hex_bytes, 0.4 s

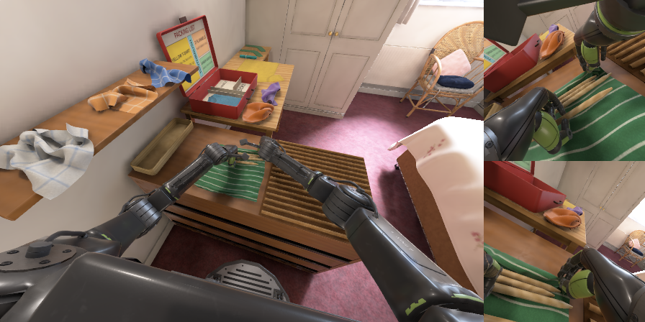R 91 591 559, -13 95 27, 30 -22 93, 0, tips 15 45 122, 22 56 125, 4 54 124, -13 52 122, -28 53 110. L -34 606 499, 12 99 7, -19 9 -98, 1, tips 18 -35 106, 19 -57 108, 6 -45 63, -10 -43 56, -22 -42 51. Base. Head 12 50. Camera 1313, 0 77 64, 100 0 0

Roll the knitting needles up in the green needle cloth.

800800800800800800FFF8008008008008008008008008008008008008008008007F77FF88A80480281DFFF800800800800800800800800800800800800800800800800800800800800
